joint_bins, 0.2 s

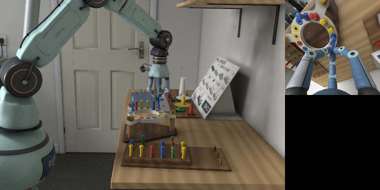R joints -30 28 89 -6 55 10, 453 268 150, 0 0 -100, 92 39 0, 7, tips 0 -12 146, 10 6 146, -9 6 146. Torso joints 243. Base. Camera 350 -990 485, 2 97 -25, 100 -2 2

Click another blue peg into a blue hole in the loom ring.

129 131 125 129 130 127 0 128 128 128 128 128 128 128 128 128 128 128 128 128
